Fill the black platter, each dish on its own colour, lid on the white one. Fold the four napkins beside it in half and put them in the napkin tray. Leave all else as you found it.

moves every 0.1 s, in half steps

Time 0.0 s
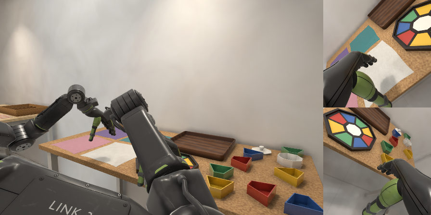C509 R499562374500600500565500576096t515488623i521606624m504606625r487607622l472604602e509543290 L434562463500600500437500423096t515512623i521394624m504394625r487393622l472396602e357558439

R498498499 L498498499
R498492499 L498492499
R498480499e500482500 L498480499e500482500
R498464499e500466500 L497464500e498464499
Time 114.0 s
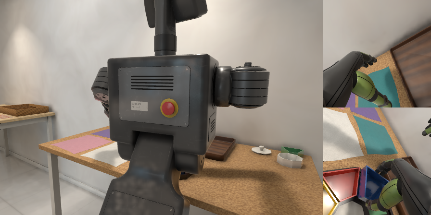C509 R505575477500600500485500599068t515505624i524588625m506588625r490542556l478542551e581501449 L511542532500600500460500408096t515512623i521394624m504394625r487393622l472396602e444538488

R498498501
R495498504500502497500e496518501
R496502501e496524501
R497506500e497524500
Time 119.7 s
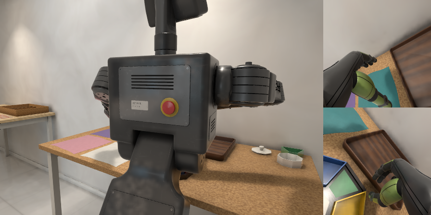C509 R539572474500600500523500597027t515526624i523568625m506568625r490541566l478539559e607511434 L511542532500600500460500408096t515512623i521394624m504394625r487393622l472396602e444538488

R593498488500528500500t500505499i500497499m500497499r500500499l500500499
R591496489500530500500t500499500i500501500m500501500
R591496489502530499500t500499500m500501500r500500501l500500501
R591498489500528497500t500498501r500500501
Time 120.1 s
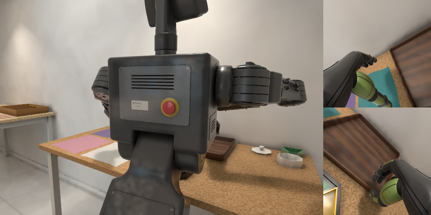C509 R559572472499600500544500590024t515527624i523567625m506567625r490540565l478539559e618509422 L511542532500600500460500408096t515512623i521394624m504394625r487393622l472396602e444538488

R591498489499528498500
R591498489500528500500
R591496489500528500500
R590496490500528500500
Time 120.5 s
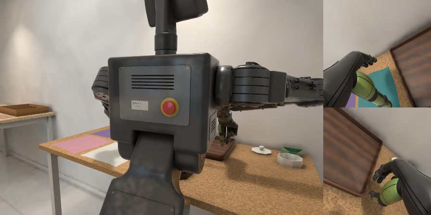C509 R579572470500600500561500579026t515526625i523567625m506567625r490540566l479539560e627508409 L511542532500600500460500408096t515512623i521394624m504394625r487393622l472396602e444538488

R590496490500528500500
R590496490500528500500
R589496489500528500500
R591496489500530497500
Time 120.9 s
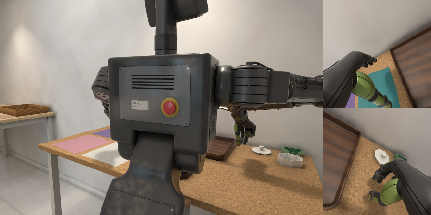C509 R599571468499600500577501564026t515526625i523567625m506567625r490540566l479539560e631507397 L511542532500600500460500408096t515512623i521394624m504394625r487393622l472396602e444538488

R590496490500528497500
R590496490500528500500
R590496490500528500500
R590496490500528500500
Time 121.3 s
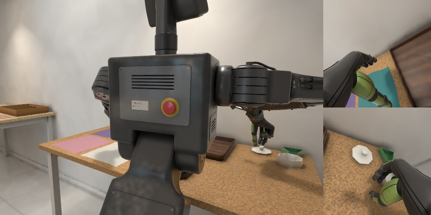C509 R619571466500600500588501547026t515526625i523567625m506567625r490540566l479539560e634506389 L512542532500600500460500408096t515512623i521394624m504394625r487393622l472396602e444538488

R587496490500528500500
R590496490502530499500
R589496489500530497500
R590496488499528498500
